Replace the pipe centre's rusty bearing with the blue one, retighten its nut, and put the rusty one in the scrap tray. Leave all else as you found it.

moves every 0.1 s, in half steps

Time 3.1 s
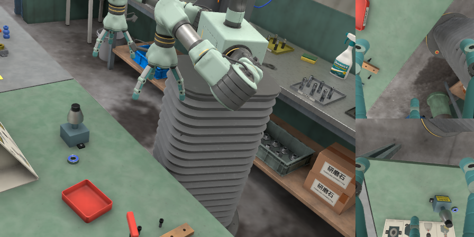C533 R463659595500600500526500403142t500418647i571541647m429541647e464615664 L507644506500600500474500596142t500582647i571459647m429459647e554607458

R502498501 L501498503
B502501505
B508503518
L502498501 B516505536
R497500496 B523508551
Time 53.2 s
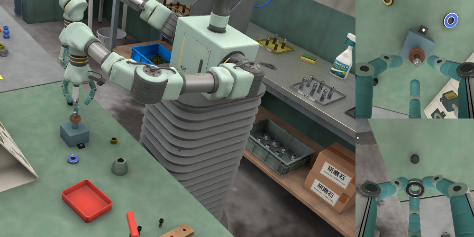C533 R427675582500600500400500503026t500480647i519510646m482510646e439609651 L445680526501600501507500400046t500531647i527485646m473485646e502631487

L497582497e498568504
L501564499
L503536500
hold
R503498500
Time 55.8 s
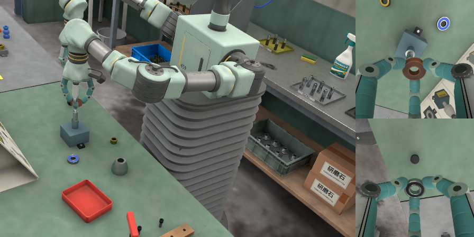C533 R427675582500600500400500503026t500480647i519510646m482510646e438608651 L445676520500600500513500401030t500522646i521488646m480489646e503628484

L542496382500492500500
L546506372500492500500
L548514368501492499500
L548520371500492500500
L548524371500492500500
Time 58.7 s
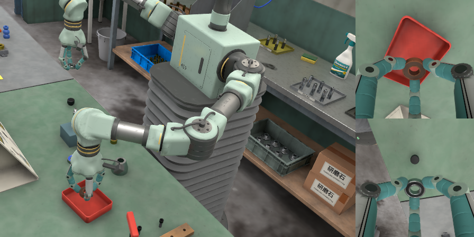C533 R427675582500600500400500503026t500480647i519510646m482510646e438608651 L468704450500600500531500405030t500522646i521488646m480489646e539644451

L503548500
L503550500
L503540500
L503528500
L501514501
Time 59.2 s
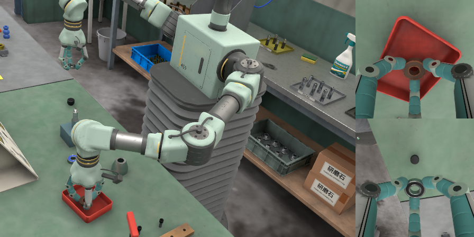C533 R427675582500600500400500503026t500480647i519510646m482510646e438608651 L468713450501600500531500405030t500522646i521488646m480489646e539650452

hold
hold
L503498500
Lt500475487i470520479
hold
hold
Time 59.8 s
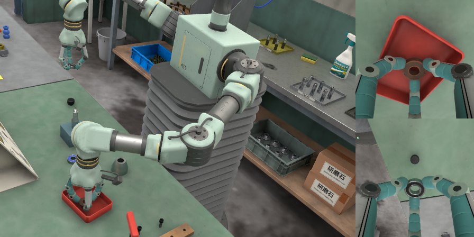C533 R427675582500600500400500503026t500480647i519510646m482510646e438608651 L468715450501600500531500405030t500522646i521488646m480488646e539650452

L503500500
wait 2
Lt500487494i483511491m516510491
L503498500t500501500i499500500m501500500
L503496500t500502500i501499500m499499500
Lt500502500i502499500m498499500
L503496500t500502500i502499500m498499500
L503490500
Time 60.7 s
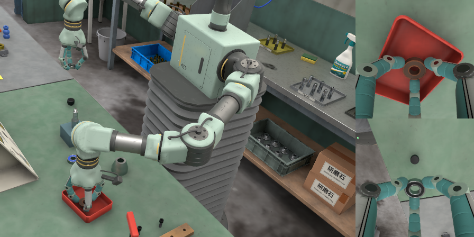C533 R427675582500600500400500503026t500480647i519510646m482510646e438608651 L468715450501600500531500405036t500526646i523487646m478487646e539650452

L504472502500504500500
L503452503500506500500t500503500i503498500m497498500
L501432504500510500500t500504500m497498500
L497422511500510500500m497498500
L486426538500512500500
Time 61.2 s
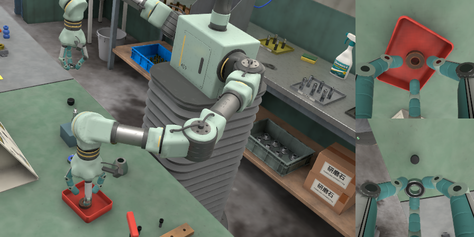C533 R427675582500600500400500503026t500480647i519510646m482510646e438608651 L468705450501600500527500404044t500530646i526485646m475485646e539644451

L475436569500512500500t500501500
L461452598500512500500
L455466612500510500500
L452480621500510500500
L452492623500510500500
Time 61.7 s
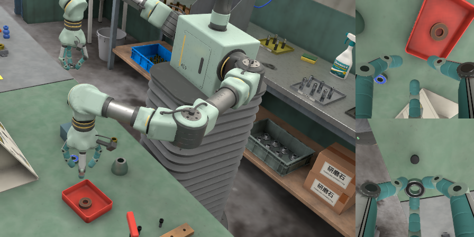C533 R427675582500600500400500503026t500480647i519510646m482510646e438608651 L461697466501600500520500402045t500531646i527485646m474485646e530639456

L452502623501510501500m499500500
L452512621501512501500
L457526611501512501500e437528561
L464538595500512500500e444538560
L476548565500510500500
